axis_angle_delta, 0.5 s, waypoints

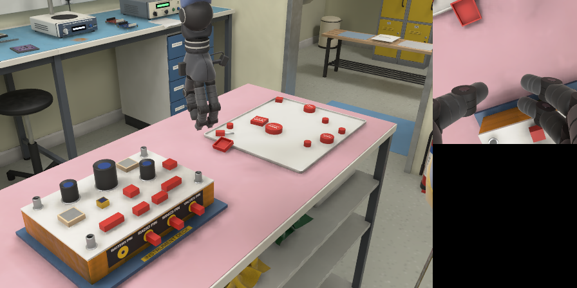R 768 -180 159, -1 -1 -100, -90 44 0, 37, tips 0 -32 177, 15 28 178, -15 27 178. Base. Camera 108 608 616, 54 -70 -46, -79 -61 0

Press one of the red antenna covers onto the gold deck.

position: 1.9 -9.2 -2.5; rotation: -0.51 0.17 0.84 20.2; gripper: 6.2; thumb: 0.0 -1.1 0.0; index: 0.0 1.3 0.0; middle: 0.0 1.5 0.0
base: 0.0 0.0 0.0
